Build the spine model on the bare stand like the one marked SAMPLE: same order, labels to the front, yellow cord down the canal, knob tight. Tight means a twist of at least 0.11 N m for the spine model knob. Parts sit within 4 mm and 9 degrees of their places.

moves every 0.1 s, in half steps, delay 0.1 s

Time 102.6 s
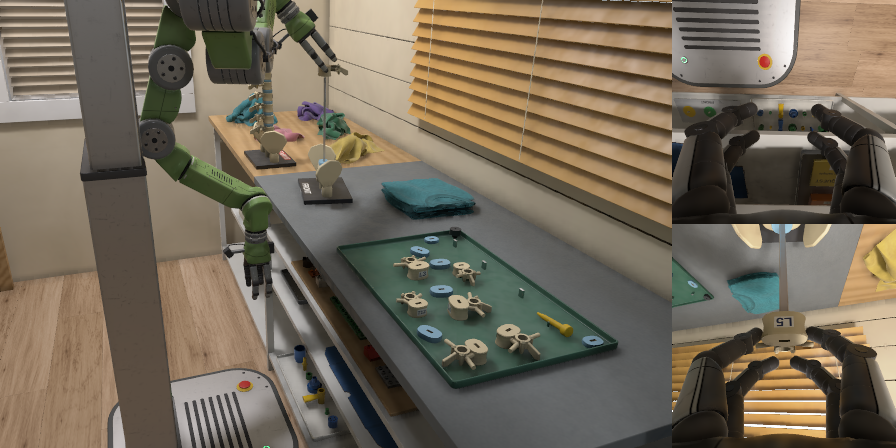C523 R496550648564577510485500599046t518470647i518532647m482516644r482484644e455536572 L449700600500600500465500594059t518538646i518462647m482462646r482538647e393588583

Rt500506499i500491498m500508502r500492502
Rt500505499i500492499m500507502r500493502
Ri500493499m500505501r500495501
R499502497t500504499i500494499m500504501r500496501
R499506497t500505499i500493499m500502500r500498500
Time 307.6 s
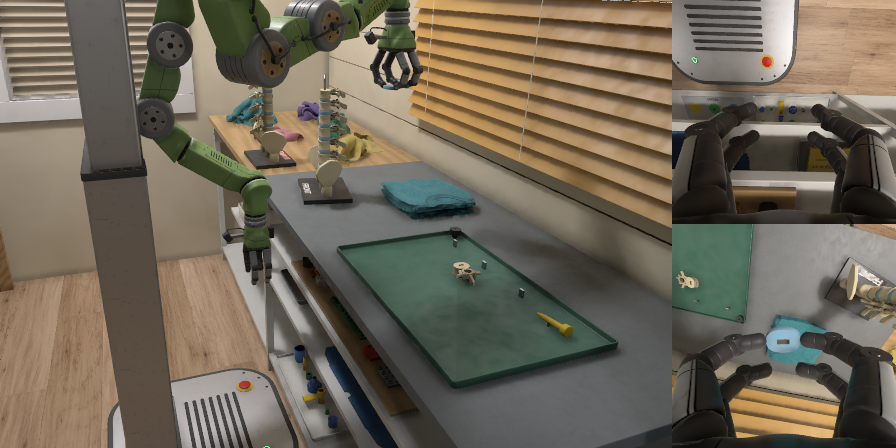C523 R539560600503600498443504582033t518475631i518524631m482520630r482479630e490520544 L449689600500600500465500594059t518538646i518462647m482462646r482538647e394575583

hold
hold
hold
R488496503500504500500
R474494515501508498500
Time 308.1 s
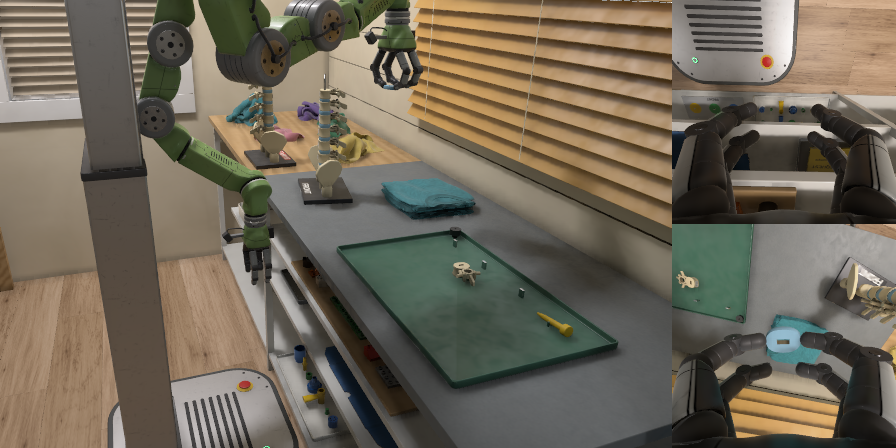C523 R538560600503600498444504583033t518475631i518524631m482520630r482479630e490521544 L449689600500600500465500594059t518538646i518462647m482462646r482538647e394575583

R455488533501514498500e480492515
R439484550501518498500e475486526
R427478568502524496500e474486539
R421476581503526497500e472484549
R422470588505526498500e475472557 L500498500
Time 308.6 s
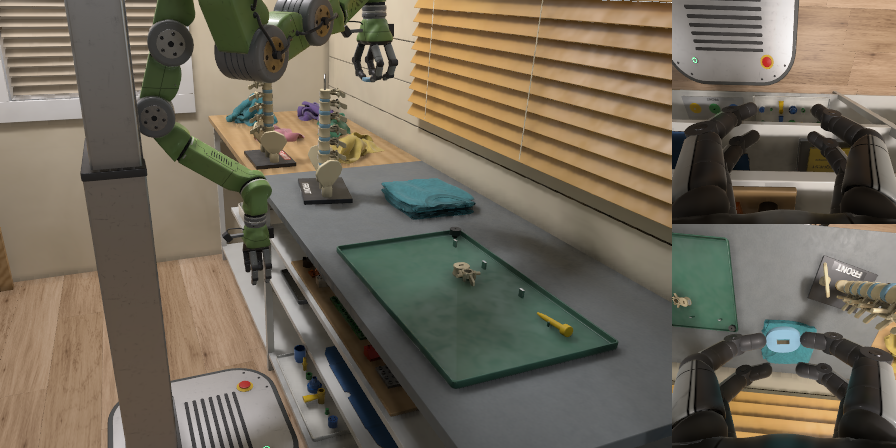C523 R522556615505600498460504591033t518475631i518524631m482520630r482479630e483518552 L449689600500600500465500594059t518538646i518462647m482462646r482538647e394575583

R428470591505524498500e475466561
R435470589505522498500
R442472584505520498500
R450474574505516498500
R458478562504512500500
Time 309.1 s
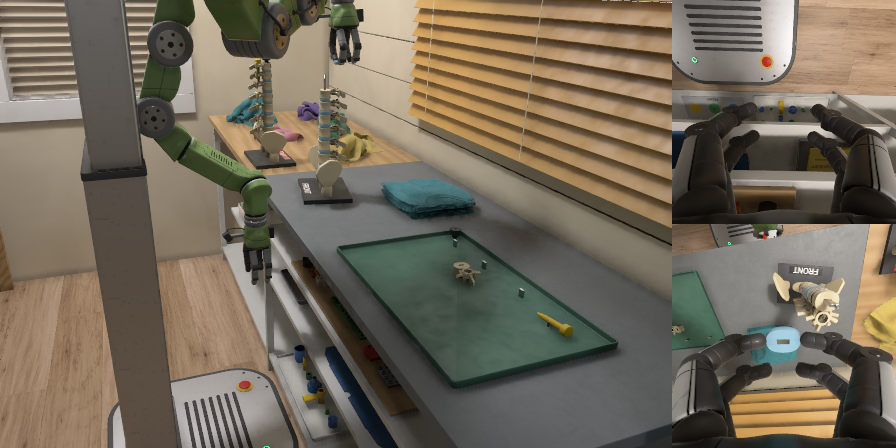C523 R506549638507600499478503598033t518475631i518524631m482520630r482479630e477509569 L449688600500600500465500594059t518538646i518462647m482462647r482538647e394575583

R465482550504510500500
R473488536504508500500
R483496525504506500500
R489502515
R495508507
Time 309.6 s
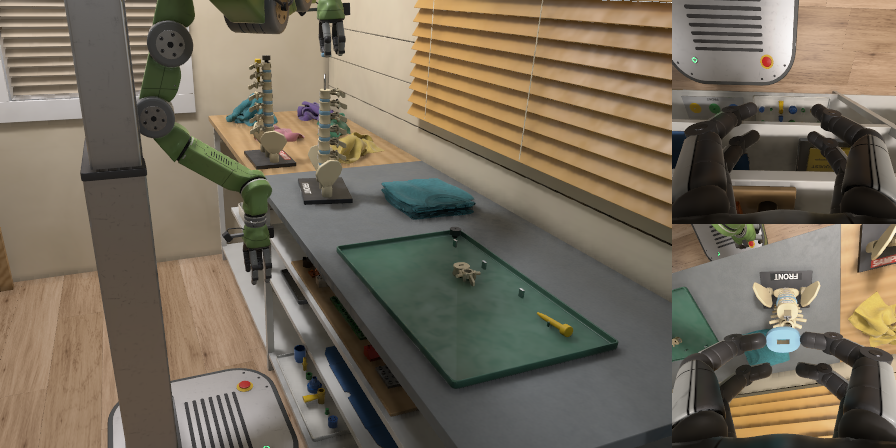C523 R499547648507600500485501599033t518475631i518524631m482520630r482479630e475504576 L449688600500600500465500594059t518538646i518462647m482462646r482538647e394575583

R498510499
R499508497
hold
R500500496
hold
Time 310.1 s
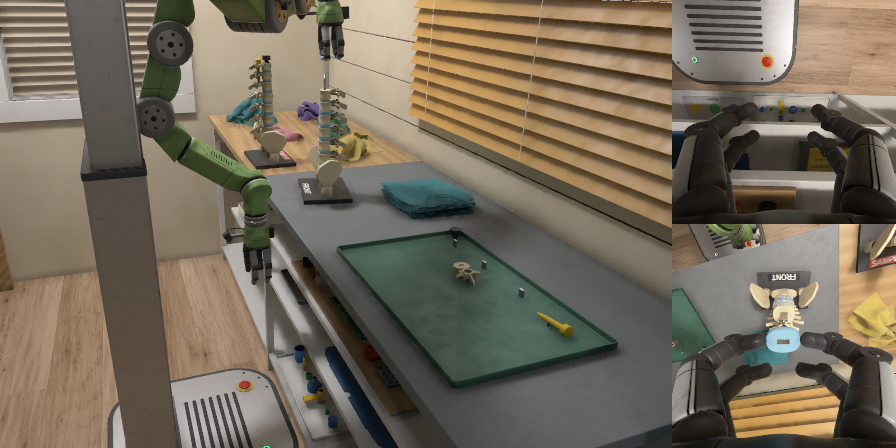C523 R499549649507600501485500599033t518475631i518524631m482520630r482479630e475505576 L449688600500600500465500594059t518538646i518462647m482462646r482538647e394575583

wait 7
R497498497
hold
R498498495
hold
hold
R497508497
R496520498
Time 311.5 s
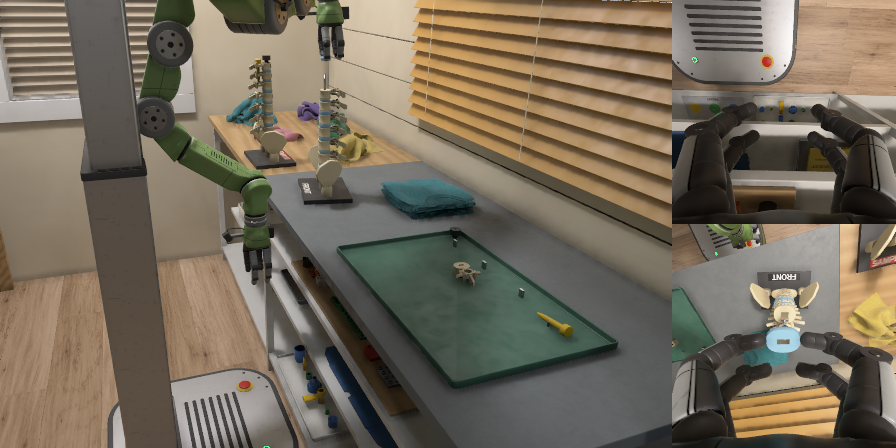C523 R499549648507600501485500599033t518475631i518524631m482520630r482479630e475506576 L449688600500600500465500594059t518538646i518462647m482462646r482538647e394575583

R496530498500502500500
R496534498500502500500
R496532498
R497526497
R498516495
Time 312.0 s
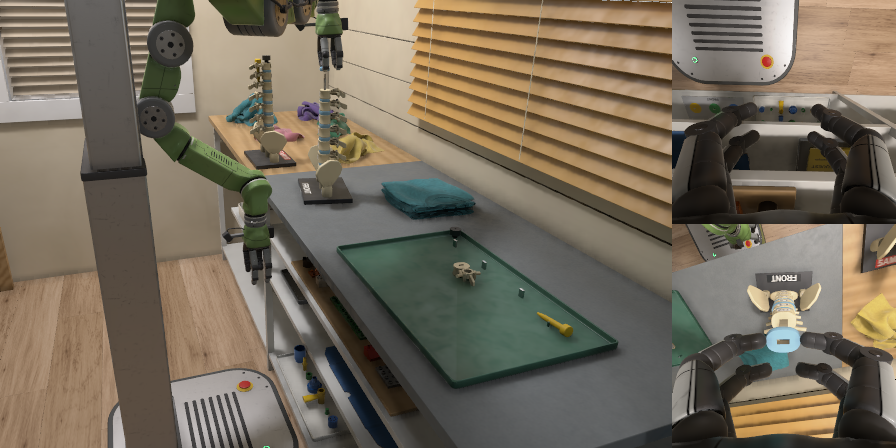C523 R498558649507600500486501599033t518475631i518524631m482520630r482479630e474512576 L449688600500600500465500594059t518538646i518462647m482462647r482538647e394575583

R500510496
hold
hold
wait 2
R497498497
hold
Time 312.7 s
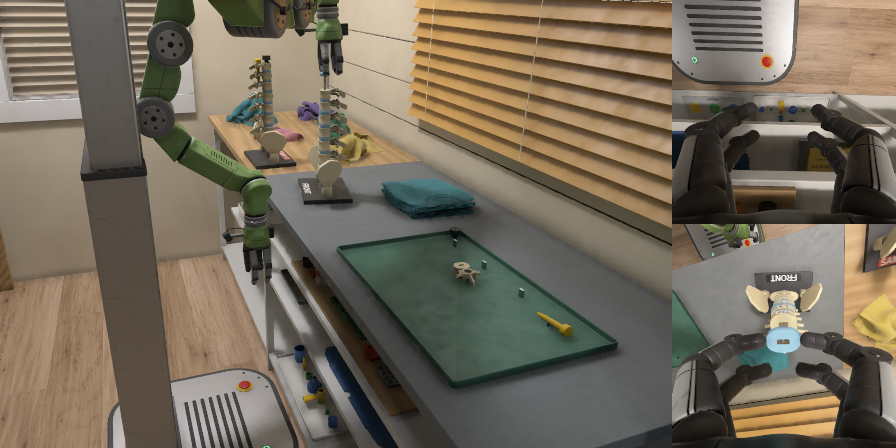C523 R499560649507600500486501599033t518475631i518524631m482520630r482479630e474513575 L449688600500600500465500594059t518538646i518462647m482462647r482538647e394575583

hold
hold
R499502497
R499508497
R497518497
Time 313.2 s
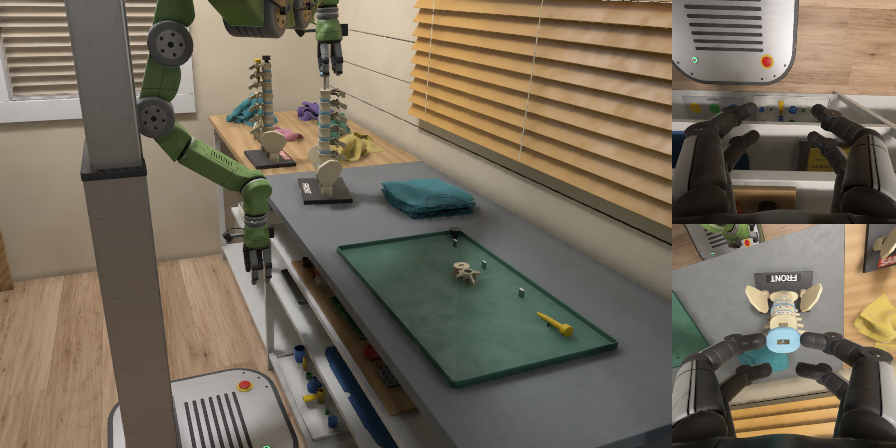C523 R499561649507600500486501599033t518475631i518524631m482520630r482479630e474513575 L449688600500600500465500594059t518538646i518462647m482462646r482538647e394575583

R498530495
R498536495
R499534497
R499522497
R499510497500500500500
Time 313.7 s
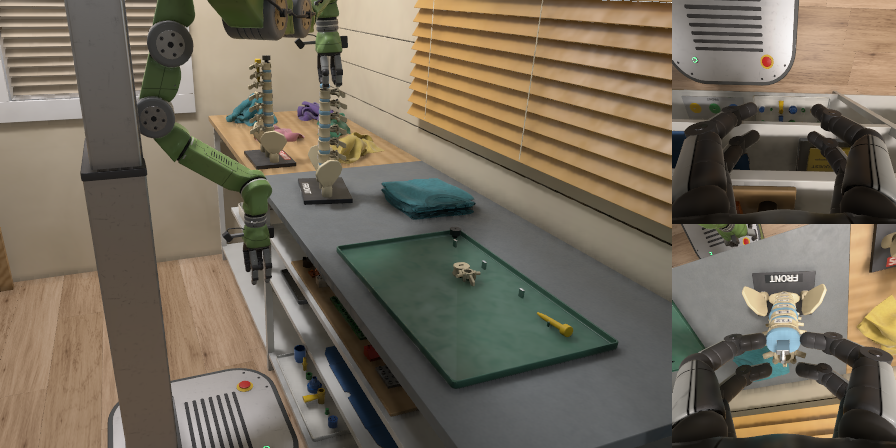C523 R498569649507600500486501599033t518475631i518524631m482520630r482479630e474518575 L449688600500600500465500594059t518538646i518462647m482462647r482538647e394575583

R499504497t500501500i500499500
Rt500499500i500501500
Rt500498500i500502500m500502500r500498500
Rt500498500i500503500m500503500r500497500
Rt500497500i500503500m500504500r500496500
Rt500495500i500506500m500508500r500493500
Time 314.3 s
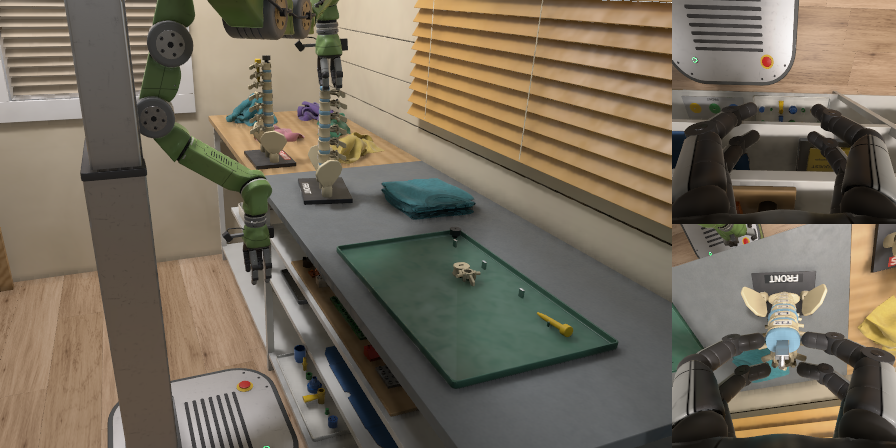C523 R499570649506600500486501599039t518472631i518527631m482523630r482475630e474518575 L449688600500600500465500594059t518538646i518462647m482462646r482538647e394575583

Rt500496499i500504499m500508500
Rr500495500
hold
hold
hold
R492488494
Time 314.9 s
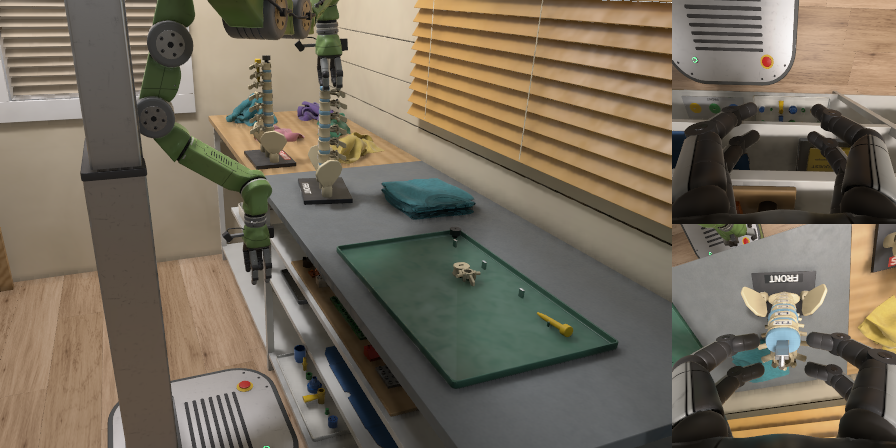C523 R498569649506600500486501599045t518469630i518530630m482530630r482470630e474518575 L449688600500600500465500594059t518538646i518462647m482462647r482538647e394575583

R481474494t500501500
R468456493
R458440491
R450426485
R451424477498502499500t500501500e476460490 Le498500499
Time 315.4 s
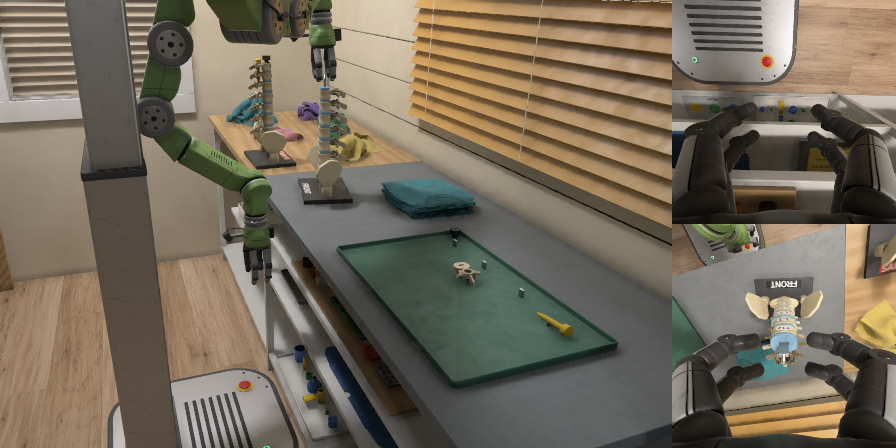C523 R491559648507600501486500599045t518470630i518530630m482531630r482470630e470515574 L449688600500600500465500594059t518538646i518462647m482462646r482538647e394575583

R473440458498506499500i500499500m500499500r500501500e483462473 Le501502498
R499462438498510499500e495478456 Le502502501
R530490415496516498500e507502440
R554510401495522498500e514510428 Le504496500
R565526391495524498500e518522423
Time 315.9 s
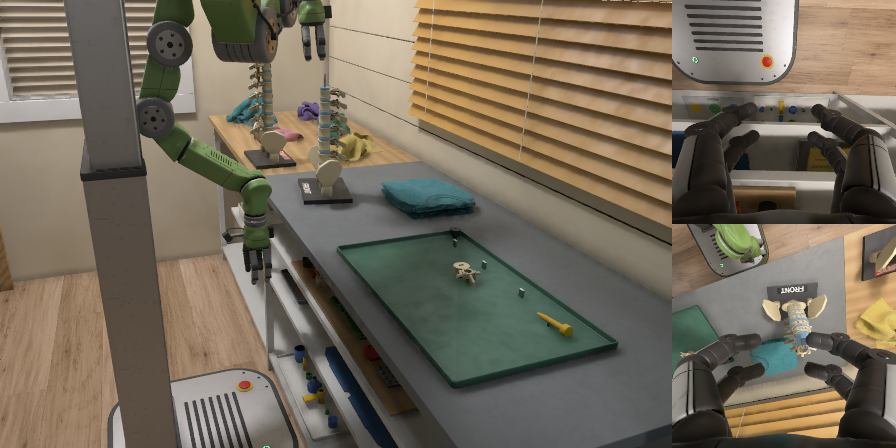C523 R491549633508600500495501600043t518471630i518530630m482530630r482470630e469513560 L449688600500600500465500594059t518538646i518462647m482462646r482538647e394574583

R568536390495526498500e518532425
R569540393493528495500e516536428
R568546394493528495500e514536432
R569552397493530495500
R568556399495530496500
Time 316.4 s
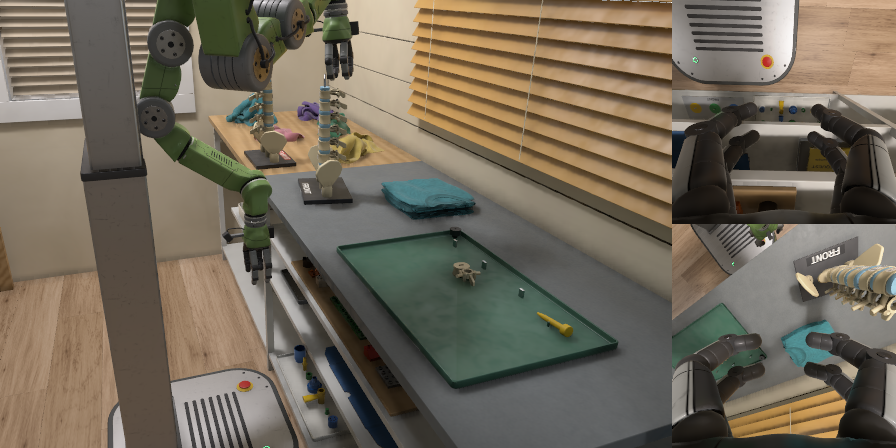C523 R509559605511599495519503598043t518471630i518530630m482530630r482470630e473524540 L449688600500600500465500594059t518538646i518462647m482462647r482538647e394575583

R569562401495532496500
R570568404495534498500
R572572409495534496500
R573574414495532496500
R569576417495532496500e514546467
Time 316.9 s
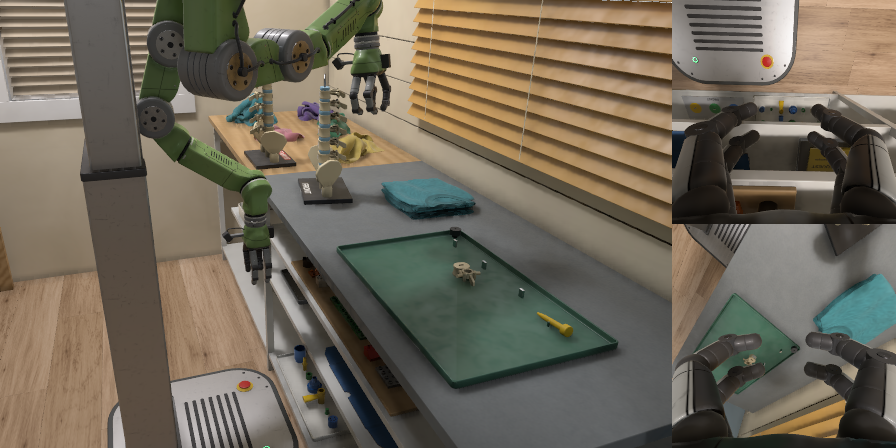C523 R528577581511599489547505588043t518471630i518530630m482530630r482470630e477538528 L449688600500600500465500594059t518538646i518462647m482462646r482538647e394575583

R568578419498534495500
R570580419498534495500
R570580419498532495500
R566582420498532495500
R564582419499534493500
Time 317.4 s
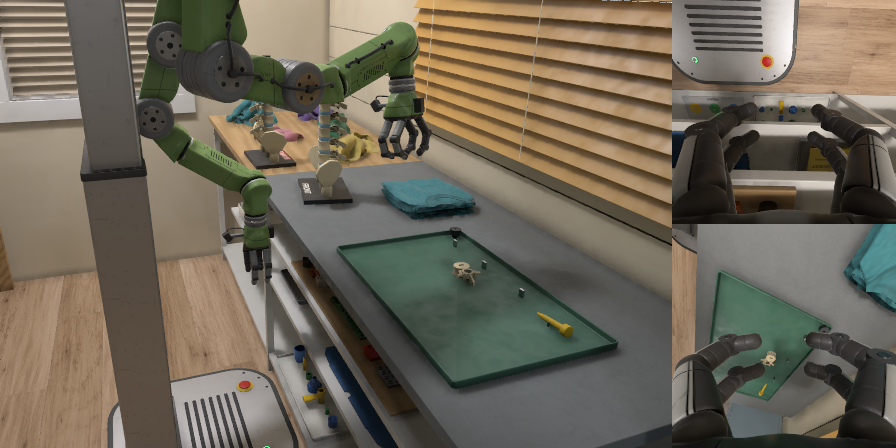C523 R548600558509598483573505568043t518471630i518529630m482530630r482470630e483551521 L449688600500600500465500594059t518538646i518462647m482462646r482538647e394575583

R562580418499532493500
R558576418501532494500
R550570419500530496500
R544566423500528496500
R534556432501524494500
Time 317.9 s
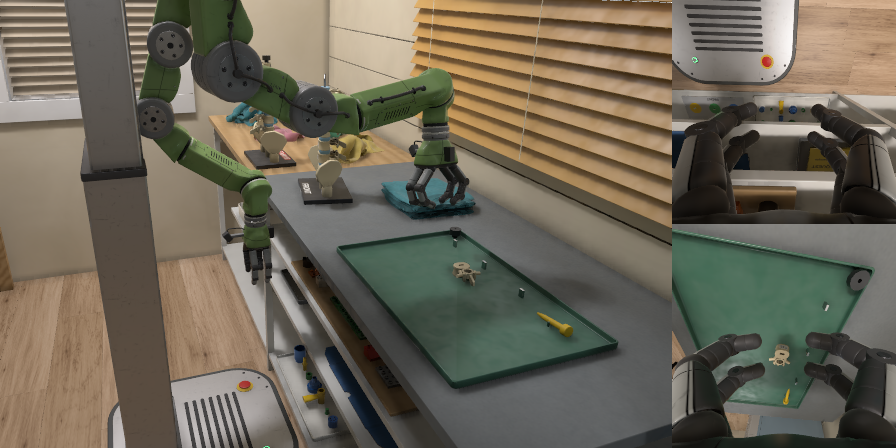C523 R562619538507598480589504546043t518471630i518529630m482530630r482470630e490558516 L449688600500600500465500594059t518538646i518462647m482462646r482538647e394575583

R526548441501520494500
R520540450500516496500
R515534456499514497500
R511530465499510497500
R509526475499508497500
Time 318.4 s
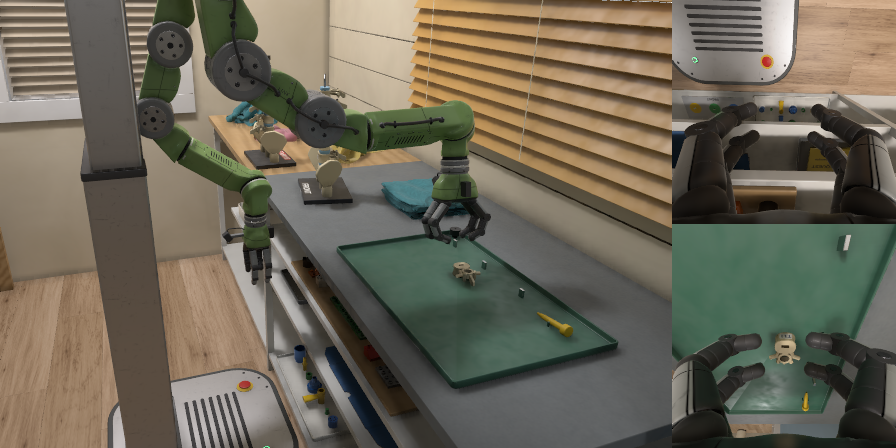C523 R568631524506597478595501531043t518471630i518529630m482530630r482470630e493561512 L449688600500600500465500594059t518538646i518462647m482462647r482538647e394575583

R505520485
R499514493501502498500
R499506497
hold
hold
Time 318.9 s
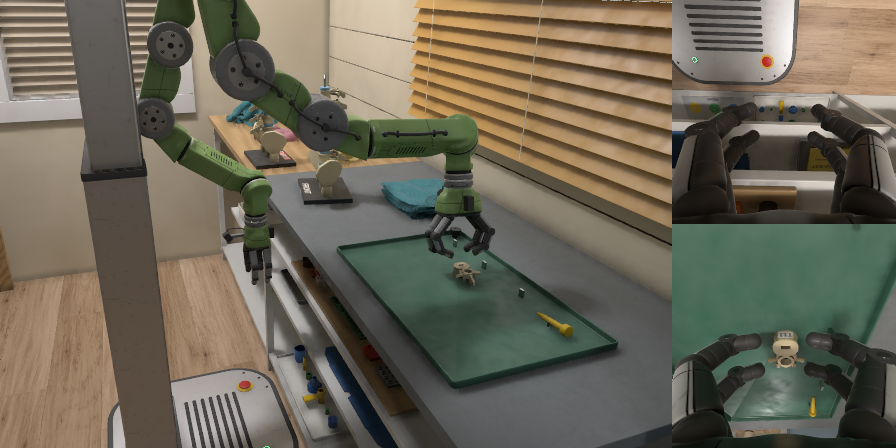C523 R569635521506597478596500528043t518471630i518529630m482530630r482470630e493561511 L449688600500600500465500594059t518538646i518462647m482462646r482538647e394575583

hold
hold
R498498499
hold
R497498501
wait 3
R499508502
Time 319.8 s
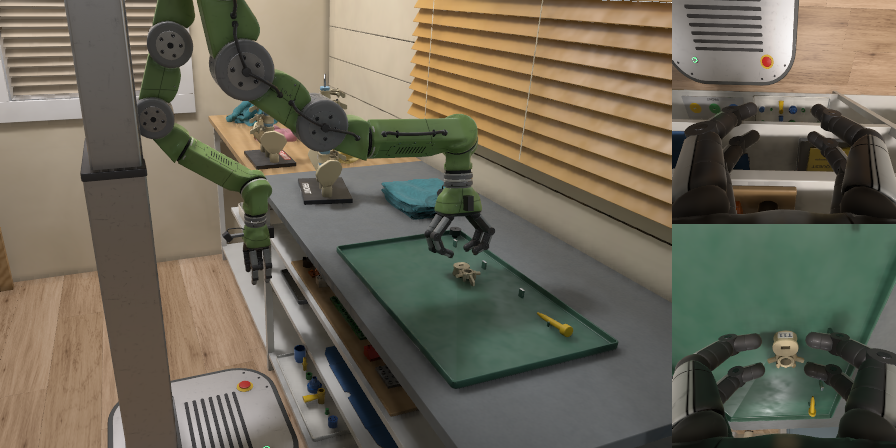C523 R569635522506597478596500528043t518471630i518529630m482530630r482470630e493561511 L449688600500600500465500594059t518538646i518462647m482462646r482538647e394575583

R500520504
R500532504
R498538504t500503500i500497500m500498500r500503500
R497532501t500505500i500495500m500495500r500505500
R497520501
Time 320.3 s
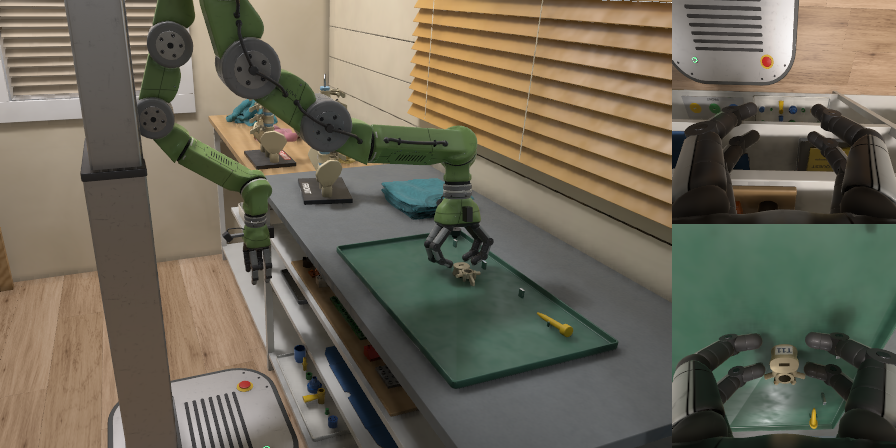C523 R570643523506597478596501528038t518473630i518527630m482528630r482473630e495562512 L449688600500600500465500594059t518538646i518462647m482462646r482538647e394575583

Rt500503500i500495500m500496500r500505500
Rt500502500i500495500m500496500r500505500
Rt500502500m500496500
Rt500502500m500501500r500499500
Rt500499499i500498499m500497499r500503498
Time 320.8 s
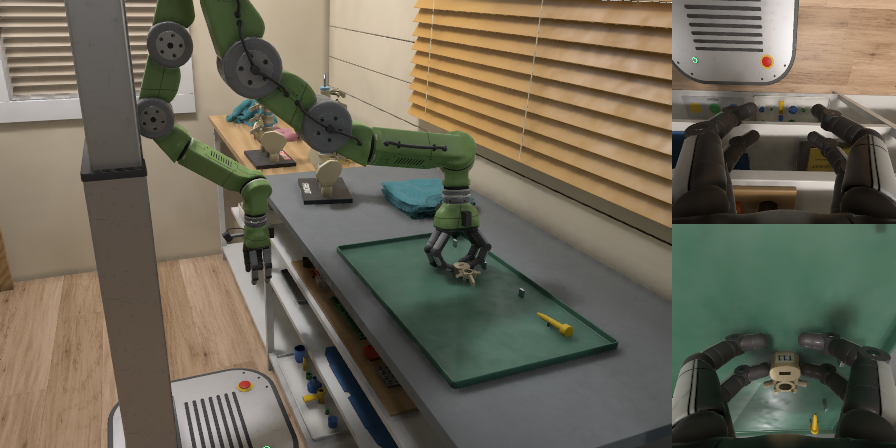C523 R570644523506597478596500528028t518477630i518521630m482525631r482476631e495562512 L449688600500600500465500594059t518538646i518462647m482462646r482538647e394575583

Rt500505497i500490495m500489495r500512494
Rt500510494i500482490m500480490r500521489
Rt500513493i500480488m500476487r500524487
Rt500507497i500489495m500479490r500521490
Rt500493506i500515509m500497502r500501502
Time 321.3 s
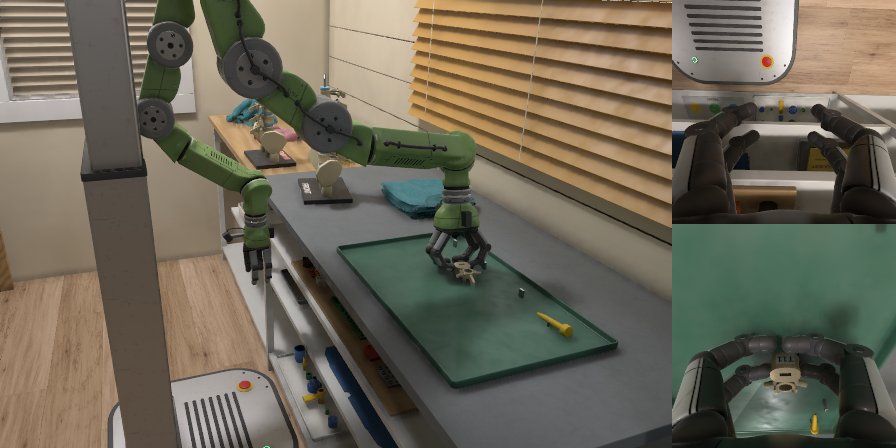C523 R570644523506597478596500528000t518488624i518503621m482523630r482478630e495562512 L449688600500600500465500594059t518538646i518462647m482462647r482538647e394575583

Rt500491506i500518510
Rt500492505i500516508m500497501
hold
Rm500495499r500503499
hold
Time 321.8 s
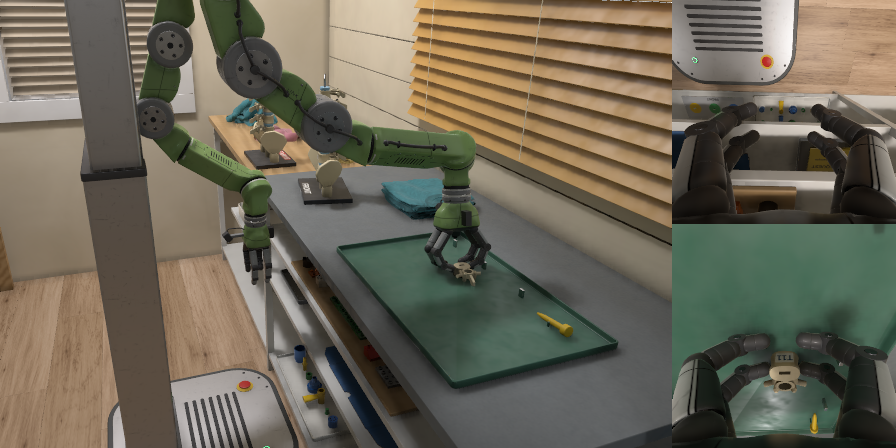C523 R570644523506597478596500528026t518479631i518520631m482523632r482477632e495562512 L449688600500600500465500594059t518538646i518462647m482462646r482538647e394575583

Rm500494498r500504498
R498490499
R499478502m500494498r500505498
R501458512500496500500
R503444528500492500500m500494497r500506497
R505432553500484500500
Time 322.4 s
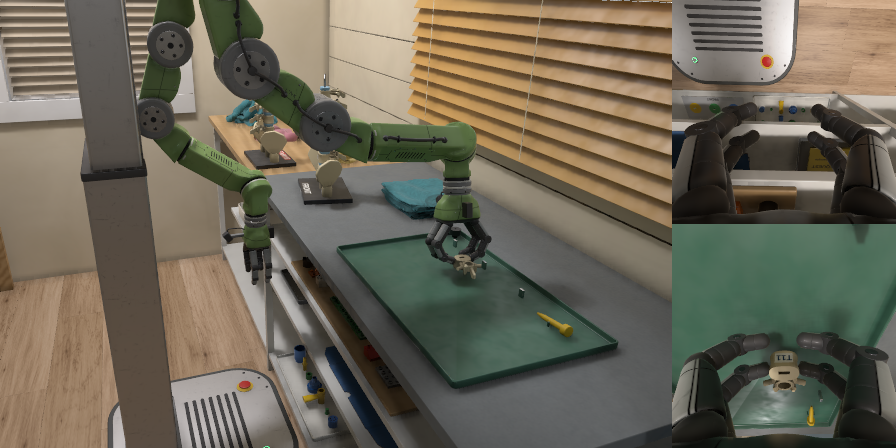C523 R570636526507597479595500531026t518479631i518521631m482523632r482476632e494561513 L449688600500600500465500594059t518538646i518462647m482462647r482538647e394575583

R506428577497478501500m500493497r500507497
R504424596497472501500e518462545
R500426609497468501500m500493497r500508497e517458551
R496426614497468501500e514456554 Le504498502
R486426612499468502500m500492497
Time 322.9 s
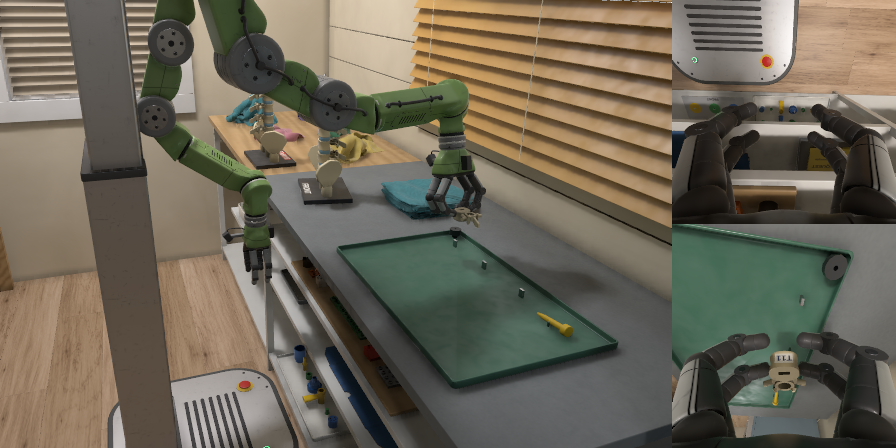C523 R571617551512597479584501554026t518479631i518521631m482522631r482477631e497552525 L449688600500600500465500594059t518538646i518462647m482462646r482538647e394575583

R481422609499468502500r500509497
R475422607499470502500r500509496
R470422605500472500500m500492496
R463422604500470500500r500510496
R456422601499470502500m500491496
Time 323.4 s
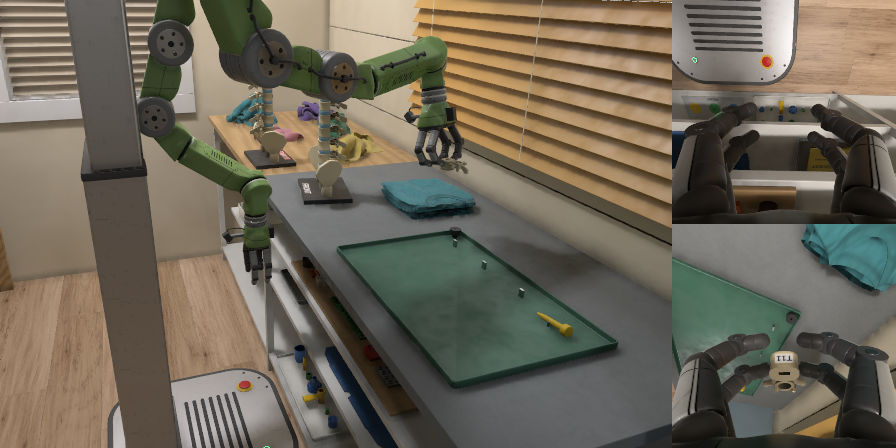C523 R564597580517597482566502575026t518479631i518521631m482523631r482477631e497542539 L449688600500600500465500594059t518538646i518462647m482462647r482538647e394575583

R450422598499472502500r500510496
R445424596502472501500e484446552 Le500502500
R439426595502470501500r500511496
R434428591500472500500m500490496
R429430589500472500500
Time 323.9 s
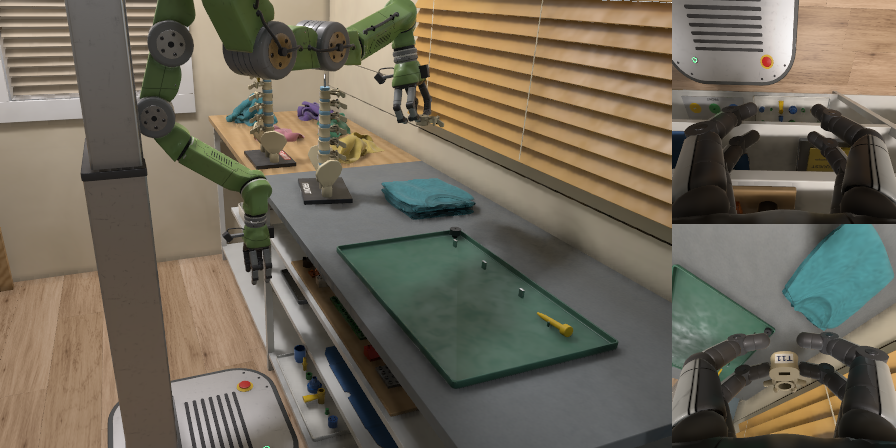C523 R549577606521597486544503590026t518479631i518521631m482523631r482477631e492528552 L449688600500600500465500594059t518538646i518462647m482462647r482538647e394575583

R421432586502472501500
R416434583502470501500m500489496r500512495
R412438577501470503500
R406442575501470503500e460450537 Le500502500
R402450569504472502500e455458533
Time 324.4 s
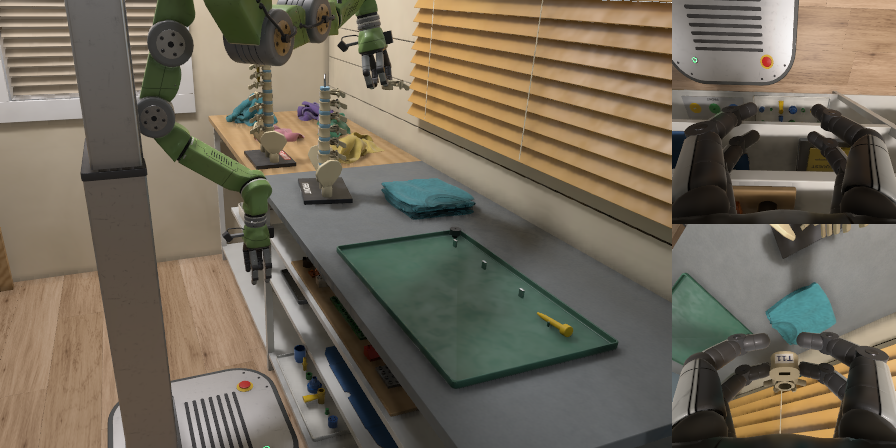C523 R524559631523597494515503599026t518479631i518521631m482523631r482478631e482516564 L449688600500600500465500594059t518538646i518462647m482462646r482538647e394575583

R401454562504472502500m500488495r500512495e455466528
R405462552504474502500e457474525
R414470543502478501500r500513495e460478522
R424480534502482501500e466482518 Le502502501
R436484527502484501500m500487495
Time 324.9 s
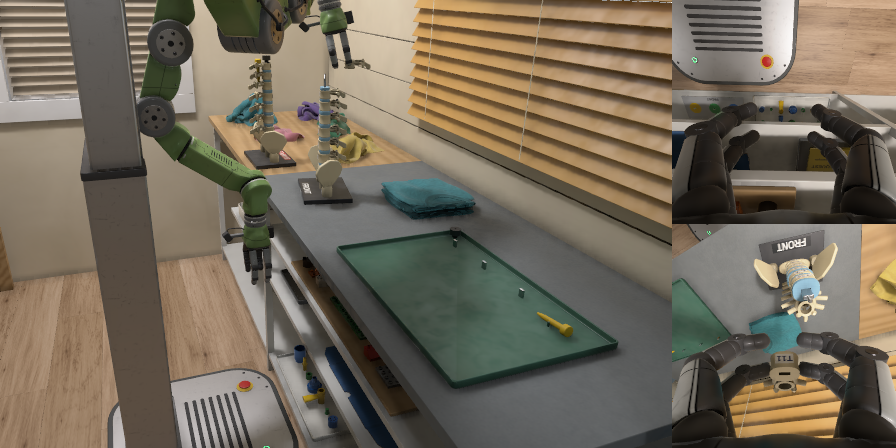C523 R501552644523597500495501600026t518479631i518521631m482523631r482478631e471508570 L449688600500600500465500594059t518538646i518462647m482462646r482538647e394575583

R446490520502486501500
R454492515502488501500r500513494
R463498510502490501500
R473504506502492501500m500486494
R486508503
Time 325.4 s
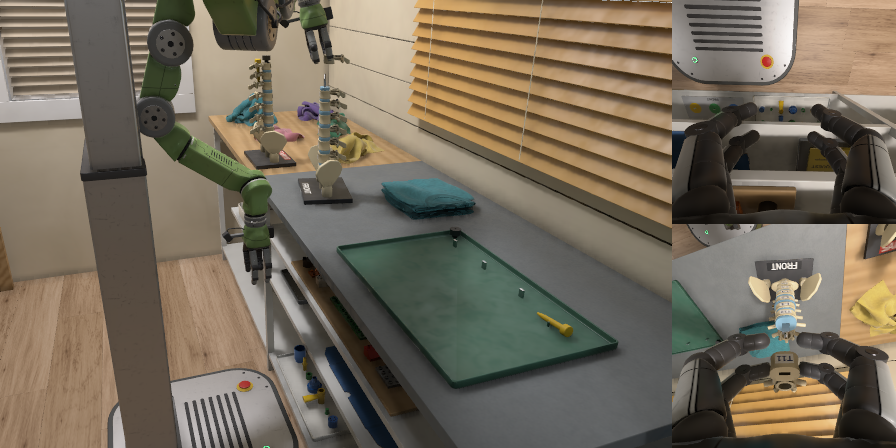C523 R492551648523597503486500599026t518479631i518521631m482523631r482478631e465508571 L449688600500600500465500594059t518538646i518462647m482462647r482538647e394575583

R494510499r500514494
R497508497
R499506497
R499502497m500485494
hold
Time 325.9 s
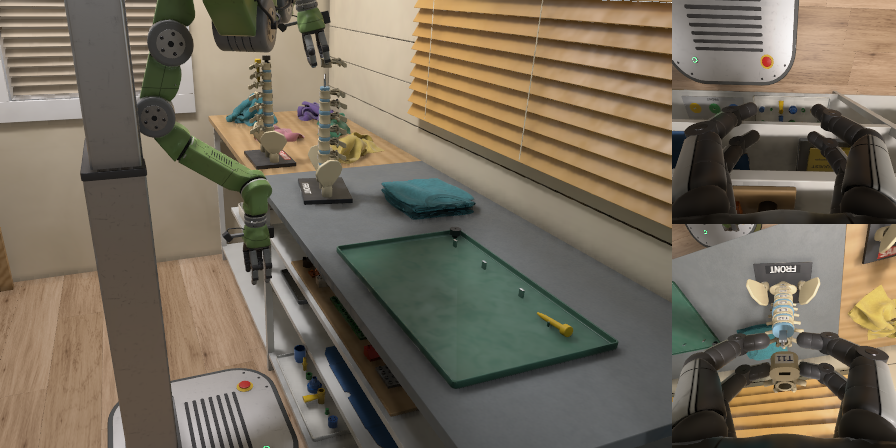C523 R491553648522597503485500599026t518479631i518521631m482522631r482478631e465510572 L449688600500600500465500594059t518538646i518462647m482462646r482538647e394575583

hold
Rr500515493
hold
Rm500484493
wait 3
Rr500516493
R498498495
hold
R500498496m500483492r500516492
hold
hold
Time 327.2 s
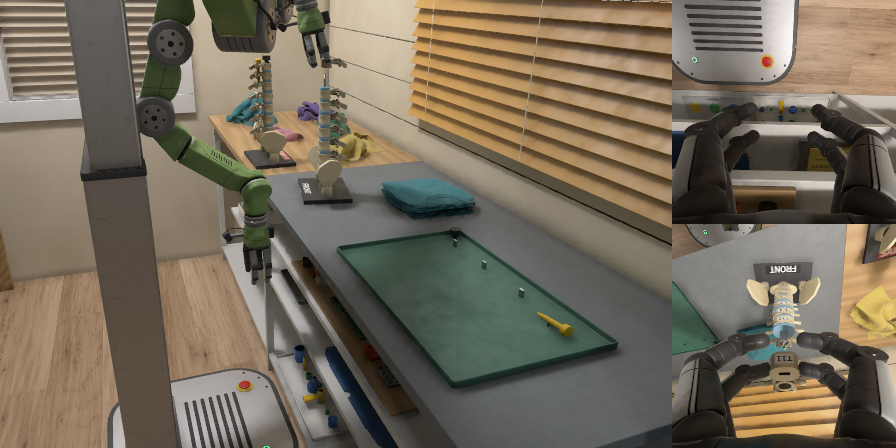C523 R491553648523597503485500599026t518479631i518521631m482522631r482478631e465510571 L449688600500600500465500594059t518538646i518462647m482462647r482538647e394575583

R497506497501500498500
R496516494502498495500r500517492
R496522494
R495522496502500496500
R497516497m500482492
